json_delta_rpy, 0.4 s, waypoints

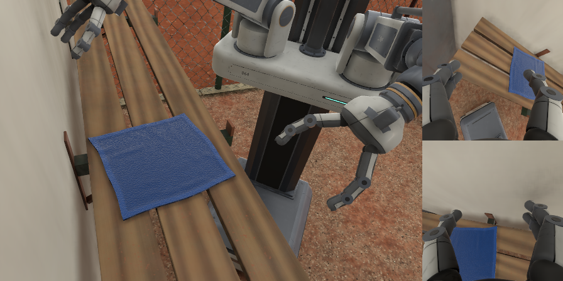R 557 -430 1168, 67 -31 -68, -52 -84 -12, 109, tips 0 -64 146, 12 62 147, -12 62 147. L 601 80 1106, 52 -53 -67, -40 -84 36, 109, tips 0 64 146, 12 -62 147, -12 -62 147. Camera 975 38 1441, -70 -25 -67, -41 91 9

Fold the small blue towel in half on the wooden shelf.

{"right": {"position": {"x": -6.8, "y": 26.6, "z": -39.4}, "rotation": {"roll": 4.7, "pitch": 5.7, "yaw": 10.3}, "grip": 0.66, "thumb": {"thumb_x": 0.0, "thumb_y": 10.1, "thumb_z": -0.3}, "index": {"index_x": 0.0, "index_y": -18.1, "index_z": -0.4}, "middle": {"middle_x": 0.0, "middle_y": -18.1, "middle_z": -0.4}}, "left": {"position": {"x": -22.3, "y": -59.4, "z": -21.1}, "rotation": {"roll": 5.6, "pitch": 0.6, "yaw": -8.8}, "grip": 0.67, "thumb": {"thumb_x": 0.0, "thumb_y": -10.2, "thumb_z": 0.2}, "index": {"index_x": 0.0, "index_y": 17.3, "index_z": 0.0}, "middle": {"middle_x": 0.0, "middle_y": 17.3, "middle_z": 0.0}}}
